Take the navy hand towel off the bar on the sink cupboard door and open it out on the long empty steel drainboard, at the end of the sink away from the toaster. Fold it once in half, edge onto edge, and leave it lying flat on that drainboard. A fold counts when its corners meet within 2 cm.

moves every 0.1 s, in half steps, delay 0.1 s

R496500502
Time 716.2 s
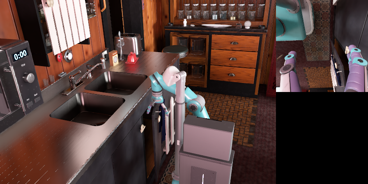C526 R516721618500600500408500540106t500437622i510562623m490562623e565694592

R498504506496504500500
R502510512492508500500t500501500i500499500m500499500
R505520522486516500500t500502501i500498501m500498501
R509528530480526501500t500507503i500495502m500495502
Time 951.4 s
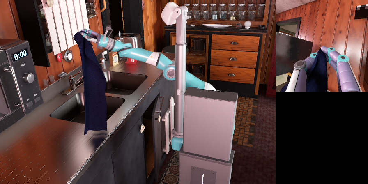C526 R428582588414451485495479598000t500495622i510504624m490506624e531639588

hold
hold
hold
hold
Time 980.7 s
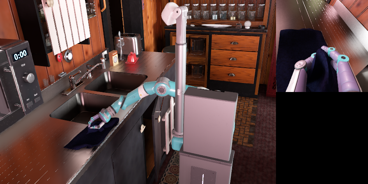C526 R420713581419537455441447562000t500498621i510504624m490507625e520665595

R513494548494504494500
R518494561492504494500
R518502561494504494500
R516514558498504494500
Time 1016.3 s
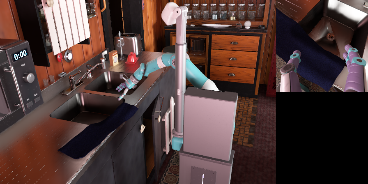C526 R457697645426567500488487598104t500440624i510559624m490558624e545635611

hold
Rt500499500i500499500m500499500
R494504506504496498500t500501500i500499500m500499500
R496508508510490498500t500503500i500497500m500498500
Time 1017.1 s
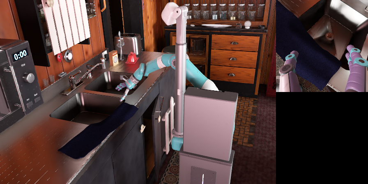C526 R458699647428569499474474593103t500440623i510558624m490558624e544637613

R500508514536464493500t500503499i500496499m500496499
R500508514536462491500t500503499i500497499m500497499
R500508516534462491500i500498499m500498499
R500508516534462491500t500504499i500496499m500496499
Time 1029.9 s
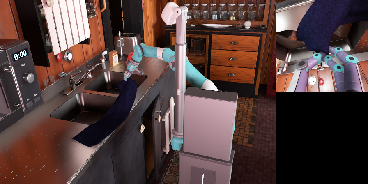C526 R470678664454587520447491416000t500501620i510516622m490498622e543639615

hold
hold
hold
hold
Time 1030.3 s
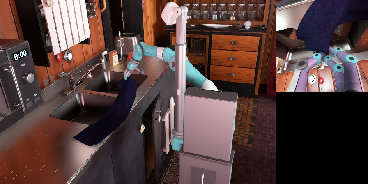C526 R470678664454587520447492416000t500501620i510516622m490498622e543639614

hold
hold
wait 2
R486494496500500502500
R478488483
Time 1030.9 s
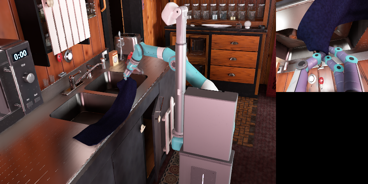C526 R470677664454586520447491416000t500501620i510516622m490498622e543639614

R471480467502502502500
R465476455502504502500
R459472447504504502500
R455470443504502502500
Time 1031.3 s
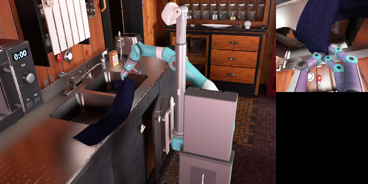C526 R464673654453585523445492417000t500501620i510516622m490498622e542636608

R454470441504502502500
R452472441502502504500
R452474441502502504500
R450478441504502504500
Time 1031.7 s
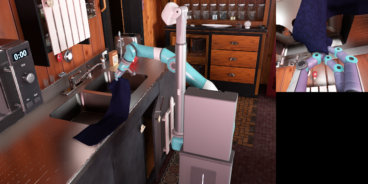C526 R456667640451583526444492417000t500501620i510516621m490498622e538636601

R448482441504502506500
R445484443502500508500
R447494445496500510500
R451506447490502514500
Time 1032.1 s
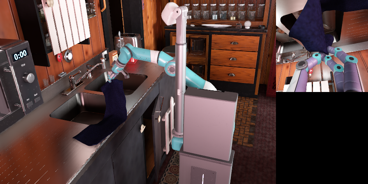C526 R447664627447580527444490418000t500501620i510516621m490498622e534638595

R455516451486502518500
R461520459483502520500
R469518469486500516500
R477512479490500512500
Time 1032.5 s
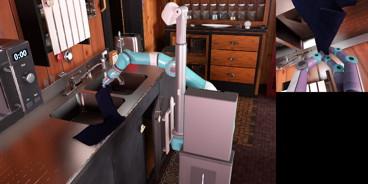C526 R441668618437575520445475421000t500501620i510515621m490498622e535636592

R484506492
hold
hold
hold
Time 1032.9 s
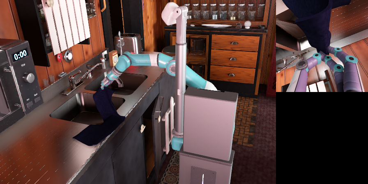C526 R440669616435574518445471421000t500501620i510515621m490498622e536635592

hold
hold
hold
hold
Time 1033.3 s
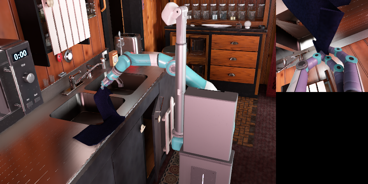C526 R440669616435574518445472421000t500501620i510515621m490498622e536635592

hold
hold
hold
hold
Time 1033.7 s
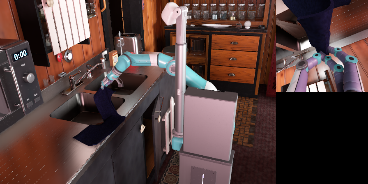C526 R440669616435574518445472421000t500501620i510515621m490498622e536635592

hold
hold
hold
hold
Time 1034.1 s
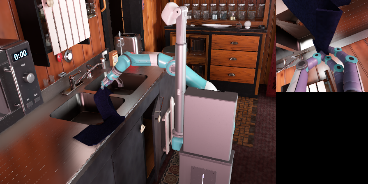C526 R440669616435574518445472421000t500501620i510515621m490498622e536635592

hold
hold
hold
hold
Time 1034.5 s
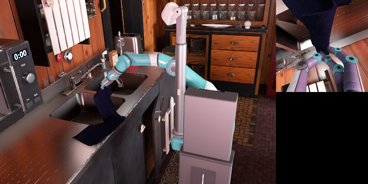C526 R440669616435574518445472421000t500501620i510515621m490498622e536635592

hold
hold
hold
hold
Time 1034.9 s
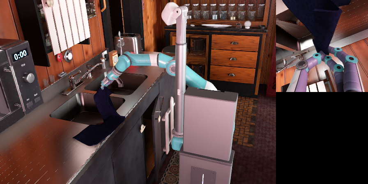C526 R440669616435574518445472421000t500501620i510515621m490498622e536635592

hold
hold
hold
hold
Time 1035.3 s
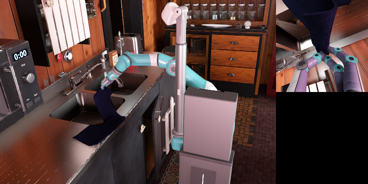C526 R440669616435574518445472421000t500501620i510515621m490498622e536635592

hold
hold
hold
hold
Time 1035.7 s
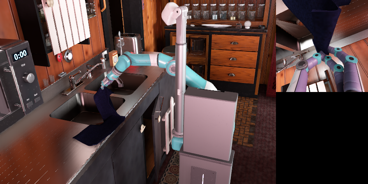C526 R440669616435574518445472421000t500501620i510515621m490498622e536635592

R488506498498500500500
R484514494496498502500
R480524485494498504500
R478532481492496506500
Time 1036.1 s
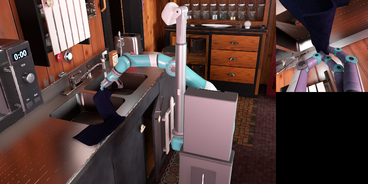C526 R438672614434574516447469421000t500501620i510515621m490498622e535636591

R475538475490496508500
R473540473488496510500
R473542473488494510500
R473544473488494510500
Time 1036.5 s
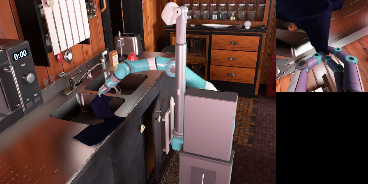C526 R434680608429570508451459423000t500501620i510516622m490498622e534637591

R471544473488494508500
R471544471488494508500
R471542473488494510500
R473542473488494510500
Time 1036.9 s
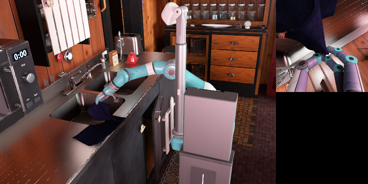C526 R429689602425566499457450425000t500501620i510516622m490498622e531640591

R473538475488494510500
R473536477488496508500
R475534479490498508500
R476530481492498506500
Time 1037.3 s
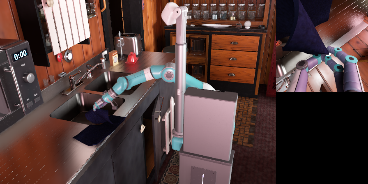C526 R426697596421561491463441428000t500502620i510516622m490498622e528644591

R478520487492498504500
R482512492494498504500
R486504498
hold
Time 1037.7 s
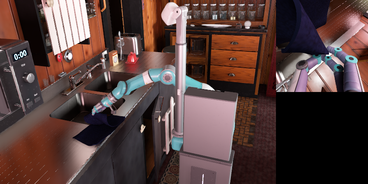C526 R424700594419558489465438430000t500502620i510516622m490498622e527646590

hold
hold
hold
R488500500
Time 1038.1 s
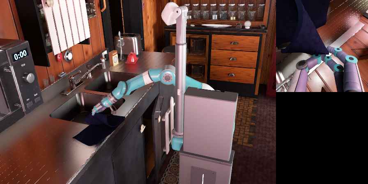C526 R424700594419558488465438430000t500502620i510516622m490498622e527647591

R486506498498498500500
R482514494494498502500
R478524489490496502500
R476532485488496504500
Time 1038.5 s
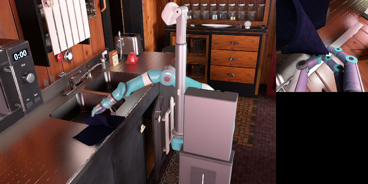C526 R423703593419557485467435432000t500502620i510516622m490498622e526649591

R474536483486496504500
R474538483486496504500
R474536485488494504500
R476534487490494504500
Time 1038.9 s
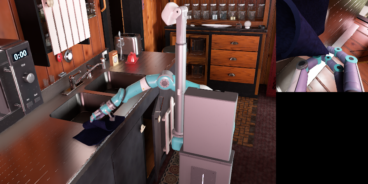C526 R420711588418553477471428437000t500502620i510516622m490498622e522656591

R476528489492496502500
R478526491492496502500
R480524491494496502500
R480526493494498502500
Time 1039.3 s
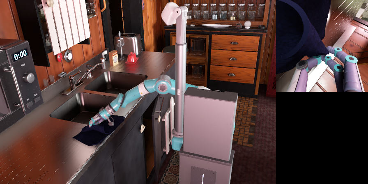C526 R418716586418550472474424440000t500502620i510516622m490498622e520662592

R480526491494498502500
R478524493494496502500
R480520495
R482514500496498500500
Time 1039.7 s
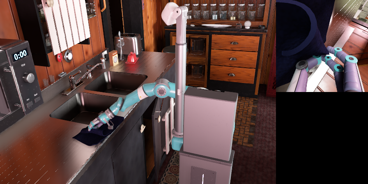C526 R417721584418548469475422443000t500502620i510516622m490498622e518668592

R486508500
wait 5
Rt500506497m500493496
Rt500498500i500494500m500501499
Rt500490502i500494501m500509500
